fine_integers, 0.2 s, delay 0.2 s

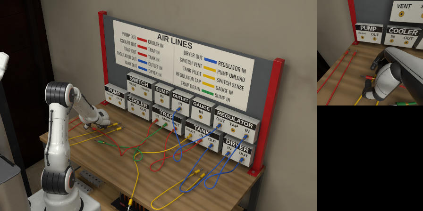R 576 381 51, 1 54 -84, 100 -5 -2, 22, tips 24 36 155, 24 97 156, 9 62 105, -14 57 94, -30 55 85. Base. Camera -509 -989 1251, 66 53 -53, 62 -78 0
57604,38067,5095,-19479,-18372,-5558,2234,2363,3565,15511,2374,9692,15647,869,6166,10517,-1397,5704,9393,-3022,5524,8475,0,0,0

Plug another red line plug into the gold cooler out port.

57388,38699,3869,-19200,-18698,-5645,2222,2356,3581,15509,2362,9688,15639,864,6168,10530,-1404,5699,9328,-2987,5517,8464,8,4,0
